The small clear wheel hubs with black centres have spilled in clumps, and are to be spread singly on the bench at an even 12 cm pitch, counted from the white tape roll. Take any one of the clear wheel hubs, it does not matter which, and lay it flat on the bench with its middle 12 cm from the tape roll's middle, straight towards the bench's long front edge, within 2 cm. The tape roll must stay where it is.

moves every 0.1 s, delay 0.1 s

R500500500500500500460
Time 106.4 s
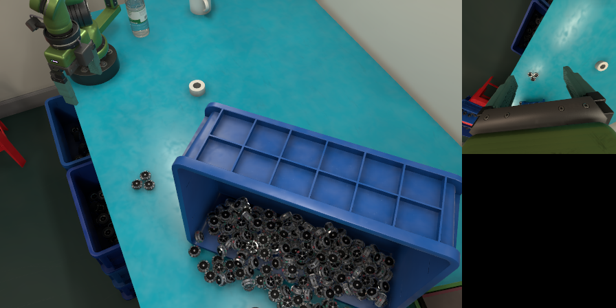C555 R412669416500600500535500594094e388605490

R503503497500501500500
R508509492500502500500
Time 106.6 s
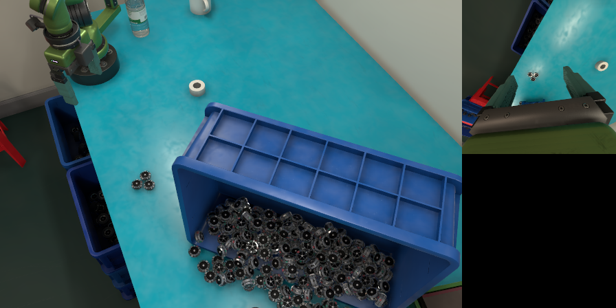C555 R413670416500600500535500594094e389605489

R515516487500503500500
R522523481500504500500
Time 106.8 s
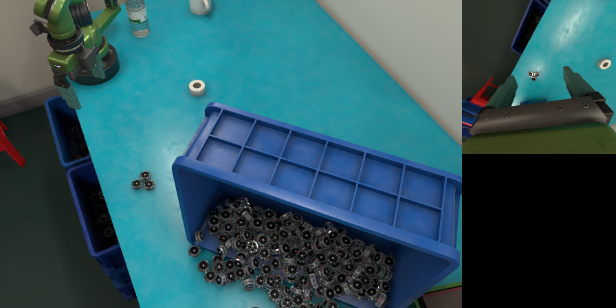C555 R415672414500600500537500593090e389605488

R526529477500505500500
R527532476500506500500
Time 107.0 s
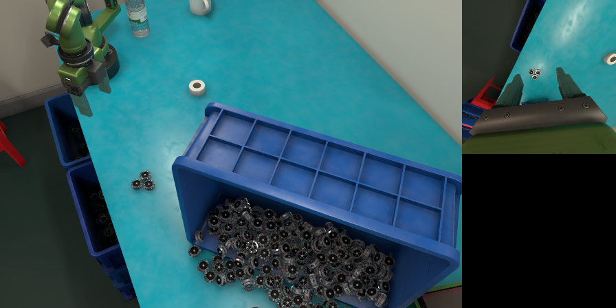C555 R420678409500600501540500592061e392607483

R527533476499506500500
R527535476499506499500
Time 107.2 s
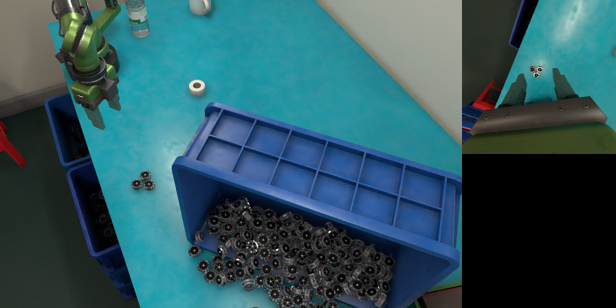C555 R427687402499600500545500589054e398612472

R525536477499505499500
R524538478500505500500
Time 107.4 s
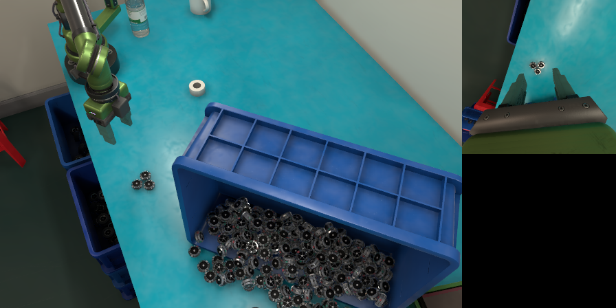C555 R433695397500600500549500587054e402616466

R522540480500505500500
R520542482499505499500
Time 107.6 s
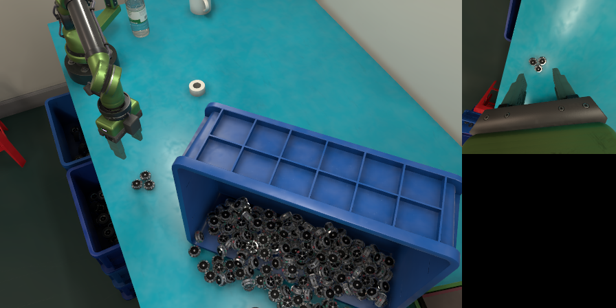C555 R437704393499600501552500585054e406622459

R516541486499504499500
R511538490499503500500
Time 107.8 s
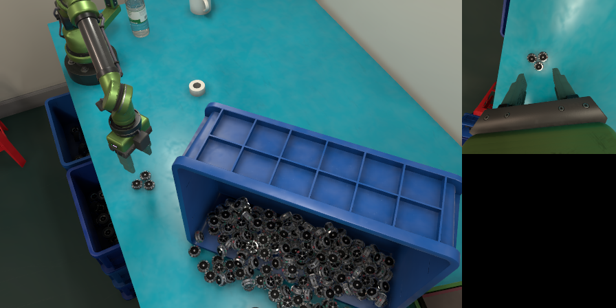C555 R441713390500600501555500584054e409627455

R506531494499502500500
R503523497
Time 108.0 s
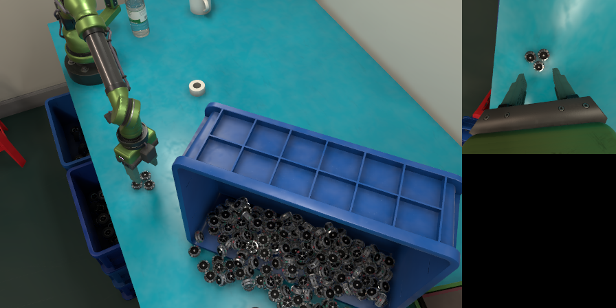C555 R442719388500600500556500583054e411630453

R501514499
hold
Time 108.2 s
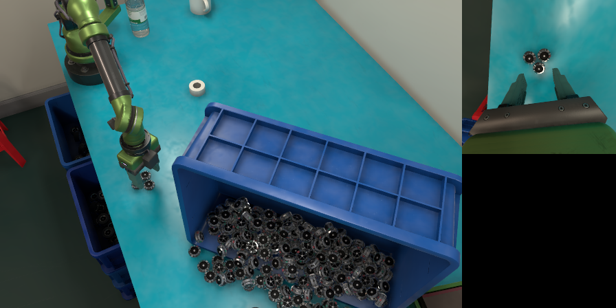C555 R443723388500600500556500583054e412632451

R500501500
hold
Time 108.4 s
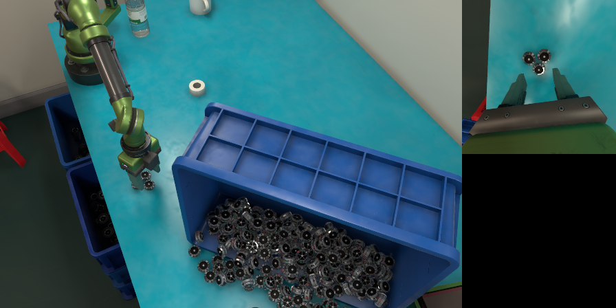C555 R443724388500600500556500583054e412633451

hold
R500505500
R501513499
R501519499
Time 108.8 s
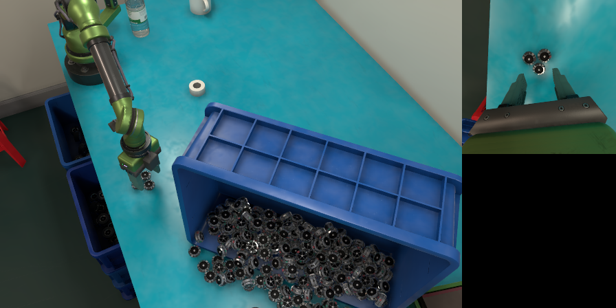C555 R443725388500600500556500583054e412633451

R501519500
R500516500
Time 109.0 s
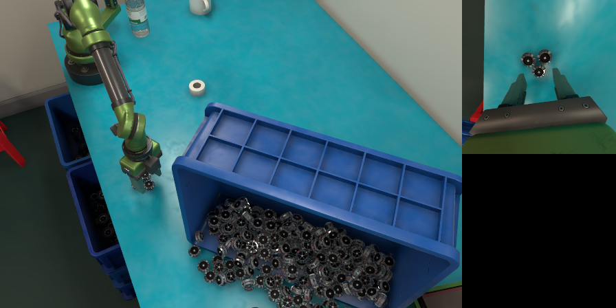C555 R443730387500600500556500583054e413636449

R500512500
R500507500
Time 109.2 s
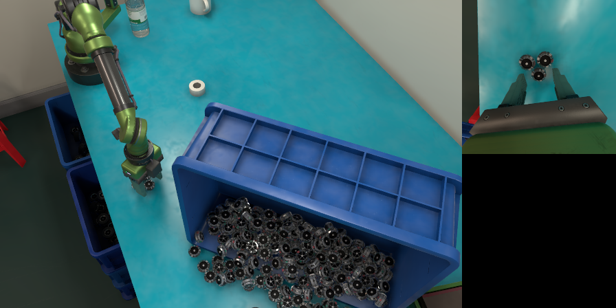C555 R443732388500600500556500583054e413636448

hold
hold
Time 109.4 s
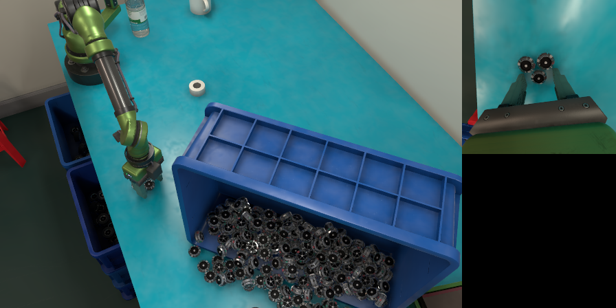C555 R443734388500600500556500583054e413637448

R500500500500500500460
R500500500500500500460
R500500500500500500460
